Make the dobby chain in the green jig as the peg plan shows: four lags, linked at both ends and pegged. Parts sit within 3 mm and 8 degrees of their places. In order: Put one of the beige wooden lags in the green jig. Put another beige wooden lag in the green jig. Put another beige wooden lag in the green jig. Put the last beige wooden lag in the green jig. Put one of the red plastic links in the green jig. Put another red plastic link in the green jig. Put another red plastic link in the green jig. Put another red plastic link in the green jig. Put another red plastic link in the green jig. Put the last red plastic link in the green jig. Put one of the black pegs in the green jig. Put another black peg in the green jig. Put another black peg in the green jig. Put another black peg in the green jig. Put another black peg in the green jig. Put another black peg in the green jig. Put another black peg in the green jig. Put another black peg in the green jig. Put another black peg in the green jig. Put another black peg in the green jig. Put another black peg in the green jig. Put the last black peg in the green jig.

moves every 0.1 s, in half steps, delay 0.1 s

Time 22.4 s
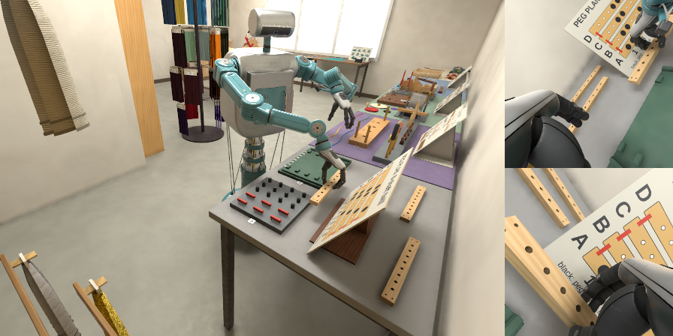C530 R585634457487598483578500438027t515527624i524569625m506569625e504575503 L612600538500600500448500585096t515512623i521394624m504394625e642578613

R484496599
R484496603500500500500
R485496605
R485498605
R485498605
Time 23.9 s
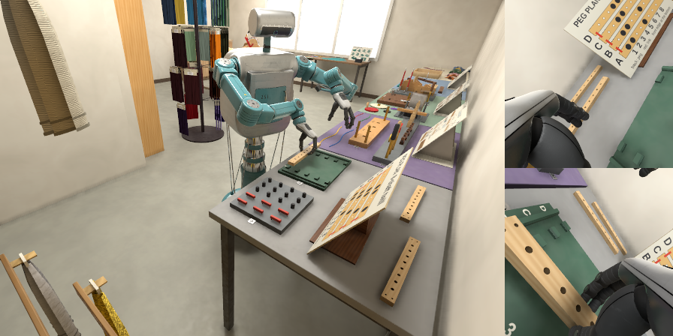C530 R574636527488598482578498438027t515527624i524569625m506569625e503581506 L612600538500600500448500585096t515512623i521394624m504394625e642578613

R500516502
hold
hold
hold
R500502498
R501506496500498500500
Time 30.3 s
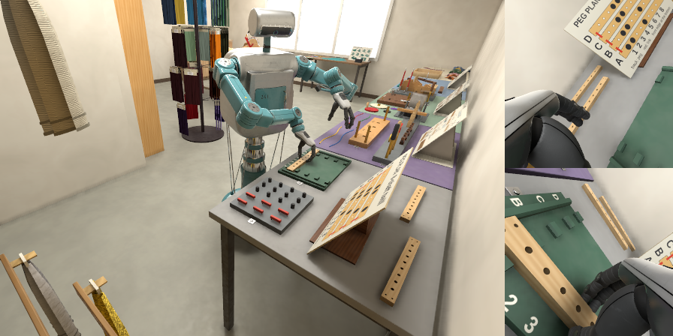C530 R574645528488598483578498438030t515525625i524570625m506570625e503585507 L612600538500600500448500585096t515512623i523394624m506394625e642578613

Rt500498500i500502500m500502500
hold
Ri500502500 L502500500t500498501i501505501m500502500
R500498500 L511504506500498500500t500493501i501511501m500508500
R502492498502500500500i500502500m500499500 L525508517500494500500t500488501i500514501m500512500
R502474498t500499500 L551516533500486500500t500487501i500512500m500512500
R500458500i500499500 L575526548498480500500i500511500m500512500
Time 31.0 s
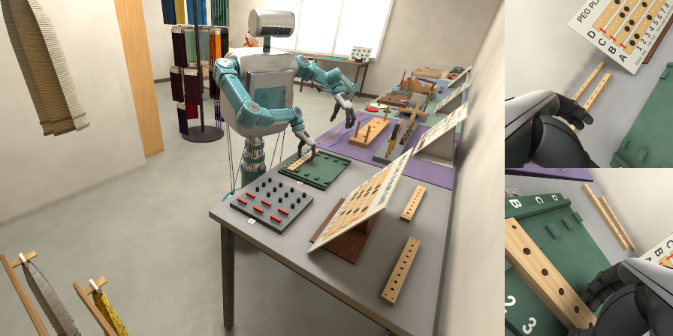C530 R574643527488598484578499438033t515524624i524572625m506571625e503584507 L617602542500600500444500583079t515502626i524409626m506405625e643578619

R500450500t500499500 L588530554498478502500t500495499i500511500m500512500
R502450500 L586528554500478502500t500497498i500511500m500512500
R500468500 L566522542500482500500t500492499i500504500m500511500
R500488500 L542514526500488500500t500490500i500504500m500505500
Re500506502 L520508512t500494500i500501500m500501500
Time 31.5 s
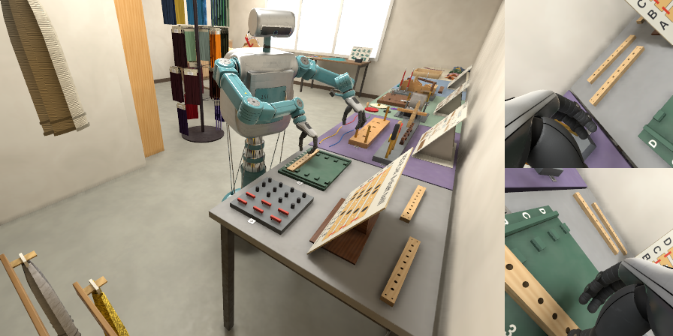C530 R574633528488598484578499438033t515523624i524571625m506570625e503579505 L635608553500600499431500572055t515492624i524421626m506421625e645574638

L508502503t500493500i500507499m500505499
Lt499500500i500501500m500502500
Lt500496500
Lt501487498i499504499m500505499
Lt500499500i500500499m501500500 B503499493
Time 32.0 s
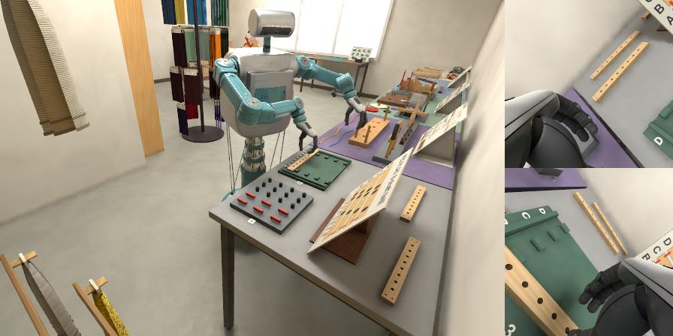C530 R575633527488598484578499438033t515523624i524571625m506570625e503580505 L637608554499600499430500571042t515482624i524425625m506425625e645573640

Lt500501500i500499500m500499500 B510498479
B517496463
L501502496 B523493450
B528491440
B531491434
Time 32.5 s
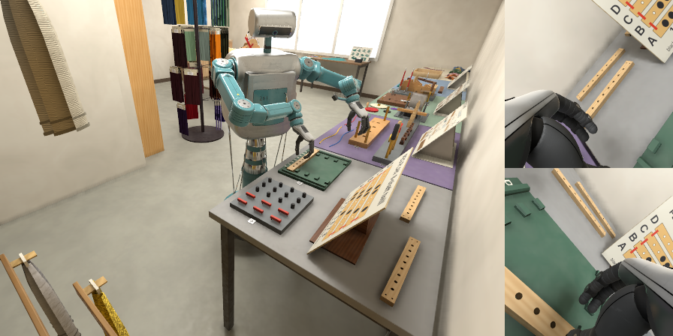C530 R566633512486598485570499428033t515523624i524571625m506570625e494580500 L631608531499600499440500580043t515483624i524424625m506424625e649573620

B531491431
B531490432
B529491436
B525493445
B519494457
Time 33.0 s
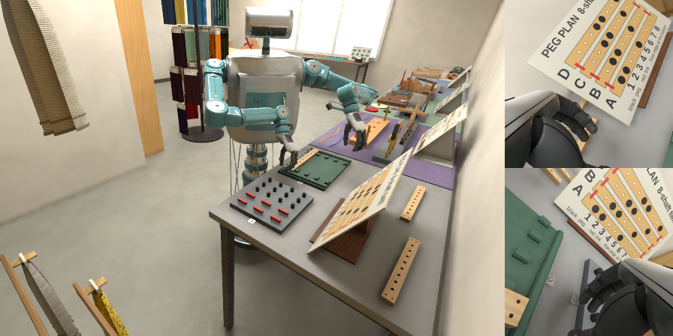C530 R542633485483598489550499413033t515523624i524571625m506570625e470580491 L610608486499600500462500592043t515483624i524424625m506424625e650573568

L501500504498500500500 B512496472
B505498487
hold
hold
hold
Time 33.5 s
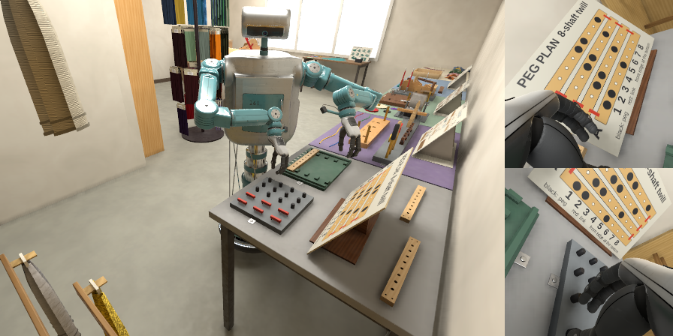C530 R534633479482598490543499410033t515523624i524571625m506570625e460580490 L602608476499600499468501595043t515483624i524424625m506424625e646573550

hold
L511504496500498500500
L524508492500494502500
L546514484497490504500
L565520477497488506500
